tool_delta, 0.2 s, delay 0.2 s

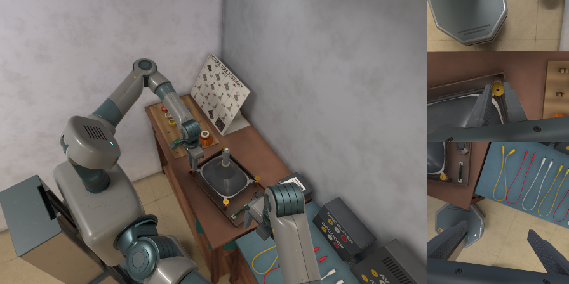R 161 765 269, 0 100 0, 63 0 -78, 128. L -81 1055 745, 0 100 0, -57 0 82, 25. Base. Camera 1144, 1 76 65, 100 -2 0

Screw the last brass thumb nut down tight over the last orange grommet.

R500500500 L500499501500501610490 B500500500
